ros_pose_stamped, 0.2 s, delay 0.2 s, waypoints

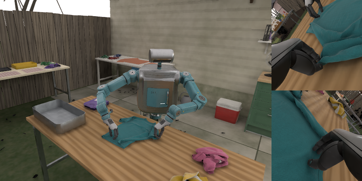R 575 -335 816, 0 0 -100, 65 76 0, 27, tips 15 26 124, 21 68 125, 4 68 125. L 568 -1 834, 1 0 -100, -44 90 0, 0, tips 15 -42 123, 21 -56 125, 4 -54 124. Base. Camera 1657 -106 1576, -94 -6 -34, -7 100 2
right_pose: {position: {x: 0.5753, y: -0.3349, z: 0.8163}, orientation: {x: 0.349, y: 0.937, z: -0.001, w: 0.002}}
right_gripper: {position: 0.0272}
right_thumb: {thumb_x: 0.0153, thumb_y: 0.0257, thumb_z: 0.1244}
right_index: {index_x: 0.0211, index_y: 0.0678, index_z: 0.1253}
right_middle: {middle_x: 0.0036, middle_y: 0.0682, middle_z: 0.1251}
left_pose: {position: {x: 0.5685, y: -0.0014, z: 0.8343}, orientation: {x: -0.224, y: 0.975, z: -0.001, w: 0.002}}
left_gripper: {position: 0.0000}
left_thumb: {thumb_x: 0.0147, thumb_y: -0.0417, thumb_z: 0.1230}
left_index: {index_x: 0.0207, index_y: -0.0559, index_z: 0.1250}
left_middle: {middle_x: 0.0041, middle_y: -0.0541, middle_z: 0.1240}
base: {forward: 0.0000, left: 0.0000, turn_left: 0.000}

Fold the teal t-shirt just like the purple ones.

right_pose: {position: {x: 0.5754, y: -0.3349, z: 0.8159}, orientation: {x: 0.349, y: 0.937, z: -0.001, w: 0.002}}
right_gripper: {position: 0.0269}
right_thumb: {thumb_x: 0.0150, thumb_y: 0.0253, thumb_z: 0.1242}
right_index: {index_x: 0.0210, index_y: 0.0675, index_z: 0.1253}
right_middle: {middle_x: 0.0038, middle_y: 0.0676, middle_z: 0.1255}
left_pose: {position: {x: 0.5710, y: 0.0006, z: 0.8303}, orientation: {x: -0.218, y: 0.976, z: -0.001, w: 0.000}}
left_thumb: {thumb_x: 0.0165, thumb_y: -0.0497, thumb_z: 0.1200}
left_index: {index_x: 0.0203, index_y: -0.0492, index_z: 0.1226}
left_middle: {middle_x: 0.0042, middle_y: -0.0548, middle_z: 0.1240}
base: {forward: 0.0001, left: 0.0002, turn_left: 0.000}
